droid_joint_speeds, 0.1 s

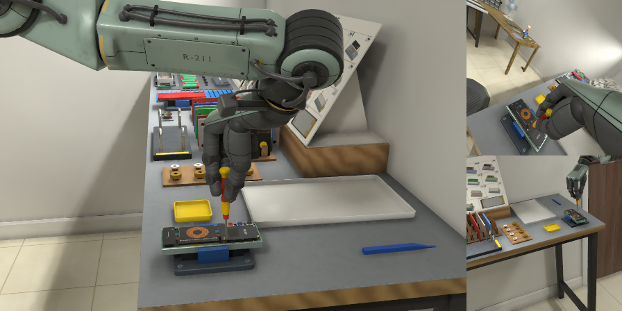R joints 36 42 43 35 -110 -119, 575 -230 133, -3 10 -99, 2 100 10, 1, tips 21 45 148, 32 66 151, 7 63 150, -14 51 70. Torso joints 824. Base. Camera 245 -787 425, 49 80 -35, 85 -52 0

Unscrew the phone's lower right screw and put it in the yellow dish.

[0.00, 0.05, -0.11, -0.03, -0.01, -0.12, 1.00, 0.000, 0.000, 0.000, 0.000, 0.000, 0.000, 0.000, 0.000, 0.000, 0.000, 0.000, 0.000, 0.000, 0.000, 0.000, 0.00]
